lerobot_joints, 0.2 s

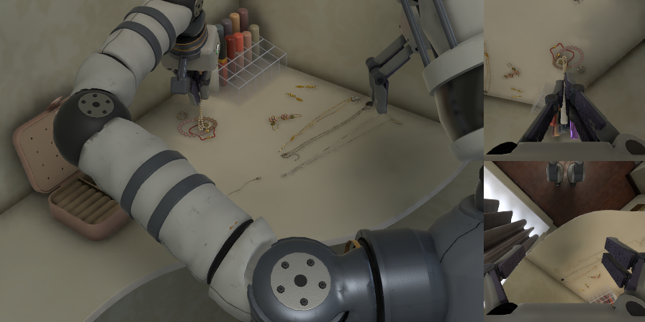R joints 153 14 92 89 128 100 -100, 343 -9 187, 0 0 -100, 0 100 0, 120. L joints 138 46 74 79 99 70 -165, 591 273 73, 41 -12 -90, 29 96 0, 2. Torso joints 366. Camera -478 330 773, 78 -9 -62, -13 -99 -2
{"right_j1.pos": 152.6, "right_j2.pos": 13.8, "right_j3.pos": 91.8, "right_j4.pos": 89.3, "right_j5.pos": 127.5, "right_j6.pos": 100.4, "right_j7.pos": -100.5, "right_grip.pos": 100, "left_j1.pos": 138.1, "left_j2.pos": 46.4, "left_j3.pos": 73.5, "left_j4.pos": 78.6, "left_j5.pos": 99.3, "left_j6.pos": 69.9, "left_j7.pos": -165.4, "left_grip.pos": 1, "t1.pos": 365.9}

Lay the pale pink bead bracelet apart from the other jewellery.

{"right_j1.pos": 152.6, "right_j2.pos": 13.8, "right_j3.pos": 91.8, "right_j4.pos": 89.3, "right_j5.pos": 127.5, "right_j6.pos": 100.4, "right_j7.pos": -100.5, "right_grip.pos": 100, "left_j1.pos": 137.7, "left_j2.pos": 46.8, "left_j3.pos": 73.3, "left_j4.pos": 79.3, "left_j5.pos": 98.9, "left_j6.pos": 69.2, "left_j7.pos": -165.1, "left_grip.pos": 0, "t1.pos": 365.9}
